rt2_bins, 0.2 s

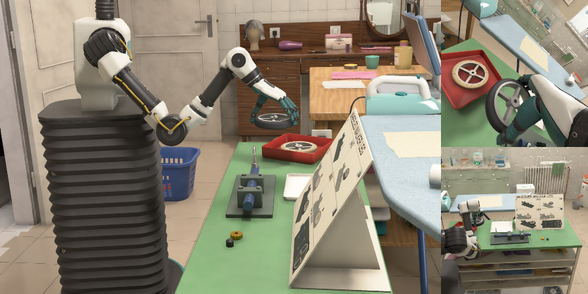R 558 -289 153, 0 0 -100, 98 -18 0, 96, tips 16 -22 118, 21 114 119, 4 111 124, -13 107 121, -28 103 103. Base. Camera 333 -1995 588, 3 96 -29, 100 -4 -4

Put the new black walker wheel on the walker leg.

0 128 129 128 128 128 128 0 128 128 128 128 128 128 128 128 128 128 128 128 128 128 128 127 121 118
